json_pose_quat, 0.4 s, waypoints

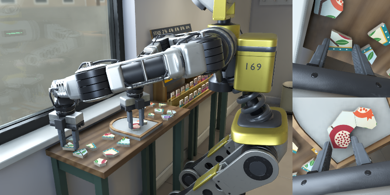R 352 46 36, -1 0 -100, -53 -84 0, 39. L 510 265 24, 0 0 -100, -100 -4 0, 45. Base. Camera -106 953 488, 39 -86 -32, -91 -40 -3
{"right": {"position": [0.352, 0.046, 0.036], "rotation": [0.000, 0.960, -0.278, -0.003], "gripper": 0.039}, "left": {"position": [0.510, 0.265, 0.024], "rotation": [0.000, -0.720, 0.694, 0.000], "gripper": 0.045}, "base": [0.000, 0.000, 0.000]}

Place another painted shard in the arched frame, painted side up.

{"right": {"position": [0.353, 0.022, 0.058], "rotation": [0.000, 0.944, -0.330, -0.003]}, "left": {"position": [0.492, 0.237, 0.061], "rotation": [0.000, -0.702, 0.712, -0.001], "gripper": 0.040}}
